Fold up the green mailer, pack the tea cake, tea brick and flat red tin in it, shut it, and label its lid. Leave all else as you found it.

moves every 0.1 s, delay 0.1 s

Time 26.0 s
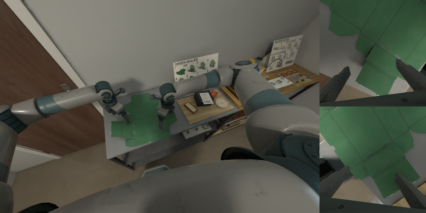C555 R509664333499600499553501585120e592582347 L436664339501600499587498451120e367586289 E486554

R488520468499553500500e486537491 L514520530500447500500
R488519469499550501500e487536489 L512519529501450500500
R492514477499537500500 L509514520501464500500
L505507511501479500500
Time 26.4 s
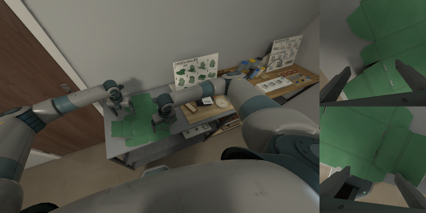C555 R505671323498600499591502542116e588594344 L440671349502600499600498507116e375593294 E486554

hold
hold
hold
hold
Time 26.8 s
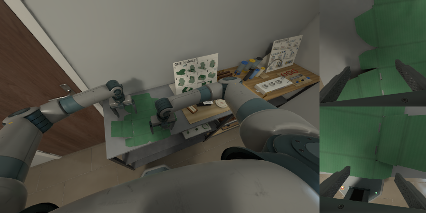C555 R504673320498600499597502525116e587598343 L441673352502600500597498525116e378596295 E486554

R505520501 L505519500
R510539502 L510537501
R510545502 L510543501
R507535501 L508534501
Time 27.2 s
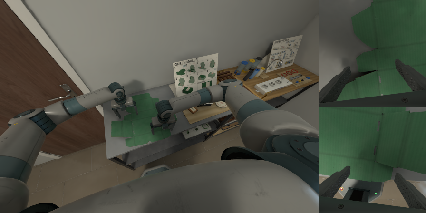C555 R506680320498600499597502525116e588600341 L443680352502600500597498525116e379598295 E486554

R500520499 L507519501
R495510497501500501497 L507510500501500500497
R494505497501500500500 L506505500
R497504498501501499497 L503504500500500501497
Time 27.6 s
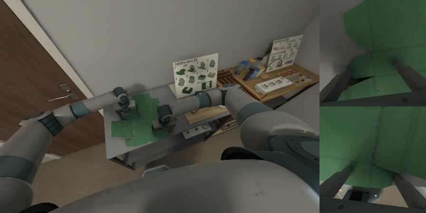C555 R505687320498600499597502525114e589605338 L445687353501600501597499525114e383603295 E486554

R498505499 L502506499
R499506500501500497497 L502506499499501502497e506500505
R499503500502500492500 L501503499498500506500e513497512
R498500500504500485500 L501500499496500513497
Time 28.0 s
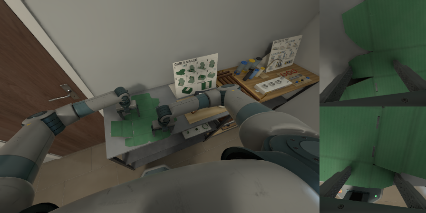C555 R505687321498600500597502524111e588605339 L445687354500600500597500524107e384603297 E486554

R498497500505500480500e444500514 L502496499495500518500
R497495499505500477500 L501495499494500521497
R495495499506500476500 L503494499494500523500
R494495499506500477497e432496509 L503494499494500522497
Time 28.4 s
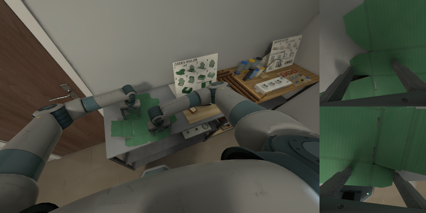C555 R504684321520598505595480524109e570605344 L446684354480598495595521524100e395600306 E486554

R495498499505500482500e444492508 L502496499496500518500
R497501500503500488497e461489507 L500499499497501512497
R499503500502500496497 L498502498499501504500
R502506501500500502516 L495504497500500498527
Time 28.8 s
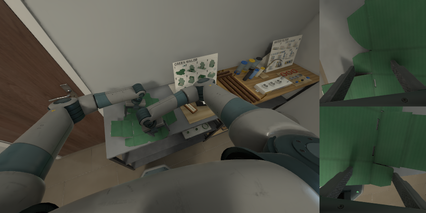C555 R503682321533594508591466523104e558602346 L447682354467594492591534523093e403599310 E486554

R505510501498500510500 L492508496502500491500
R504515501496500516500 L492512496504500485500
R504516501496500517500 L497517496504501482500
R503515501496500516500 L498515496503501483500
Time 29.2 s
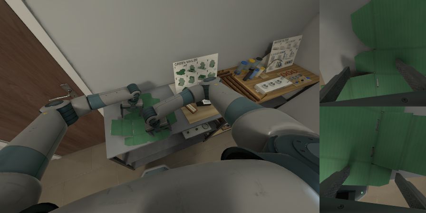C555 R505683321521598505595478524118e566601346 L445683354478597495594523524119e397599307 E486554

R503514501497501513500 L499514496503500486500
R502513500498501511500 L499513496502500488500
R502510500499501507500 L499510497501500492500
R502508500
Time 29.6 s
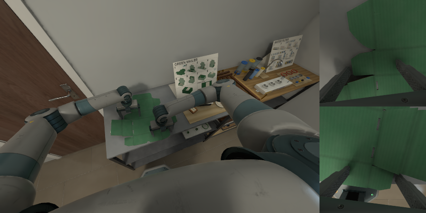C555 R505686321503600501597497525120e582601343 L445686354496600500597504525119e387602299 E486554

L500506497
hold
L500504497499501502500
hold
L500505498499501502497
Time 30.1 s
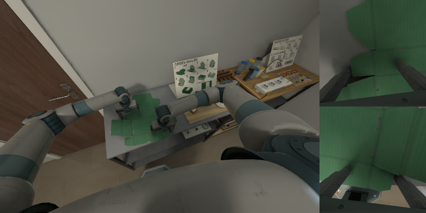C555 R505687321500600500597500525120e585602342 L445687354499600500597501525120e385603297 E486554

L501506499499502501500
L500506500499504500497
L501507501500504499500
L500507501500504500497
